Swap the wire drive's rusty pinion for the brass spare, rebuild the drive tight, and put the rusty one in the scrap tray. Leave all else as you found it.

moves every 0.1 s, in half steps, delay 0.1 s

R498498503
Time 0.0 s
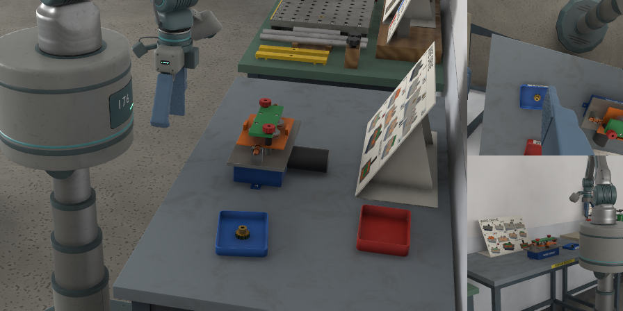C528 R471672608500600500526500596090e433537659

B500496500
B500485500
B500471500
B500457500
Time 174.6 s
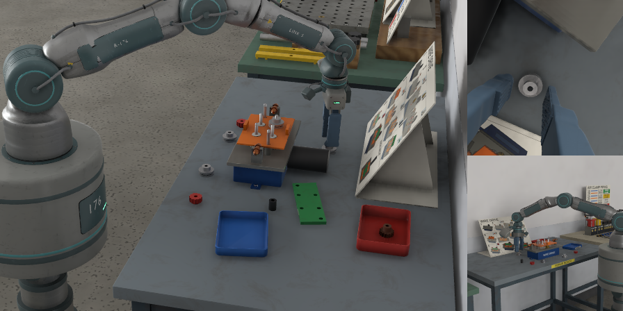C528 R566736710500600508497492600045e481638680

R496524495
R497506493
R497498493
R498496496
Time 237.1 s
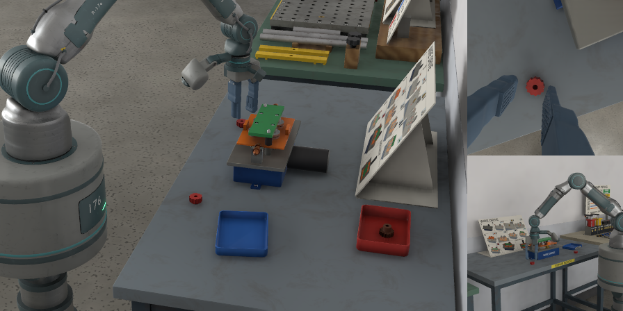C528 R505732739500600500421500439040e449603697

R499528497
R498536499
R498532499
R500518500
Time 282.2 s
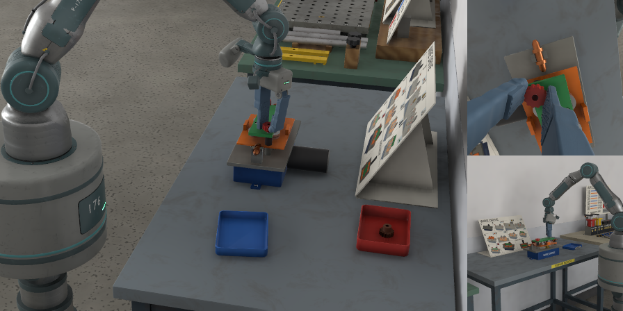C528 R521707669498600500458499591026e446587659

R514498500499624497500
R514498497498624496500
R513498494498622496500
R511498490497622498500
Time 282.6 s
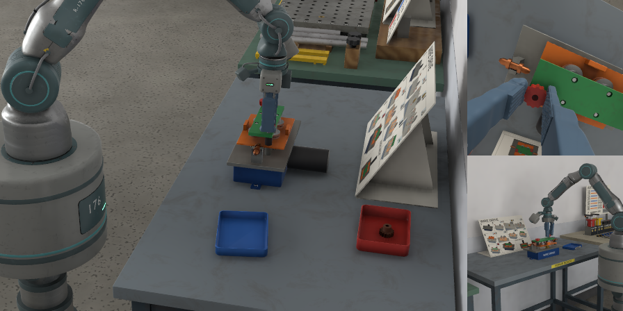C528 R524707669499600501544499590026e448588659

R510498488497624498500
R507498485498624499500
R505498484497622501500
R501498484497622501500
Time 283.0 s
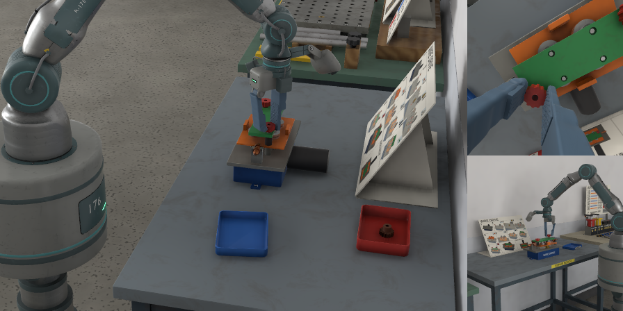C528 R526707667500600501595500532026e449588658

R499498483497622501500
R494498484497622501500
R493498486499622502500
R489498488499624502500
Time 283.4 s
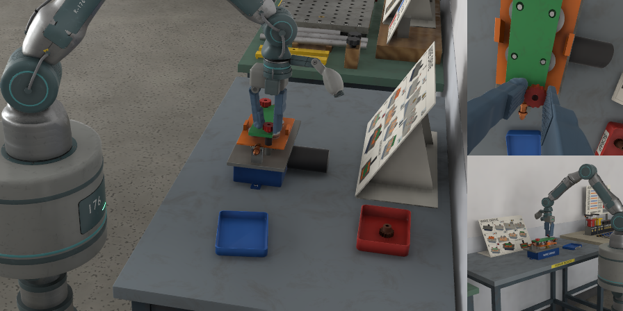C528 R526707664501600501585500448026e448588657

R488498490499616502500
R490498493499574502500
R495498497499528502500
hold
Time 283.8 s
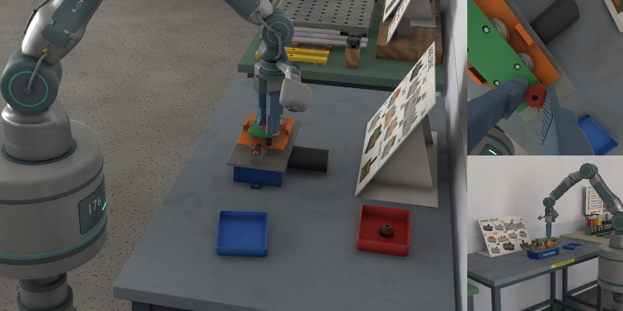C528 R524708663501600500535500406026e447587656

hold
R498498499500500500514
hold
hold
hold
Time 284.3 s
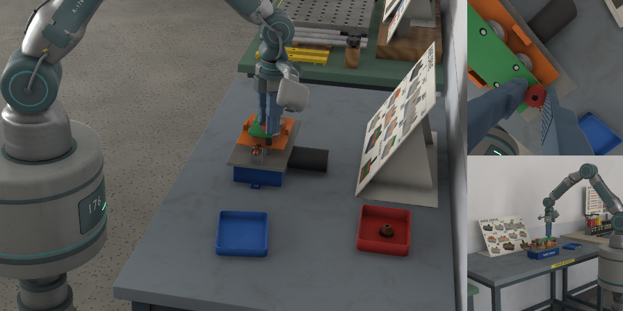C528 R524708663500600500535500406038e447587656

R498498499500492500500
R503498499500450500500
R509498501500406500500
R511496505500382500500
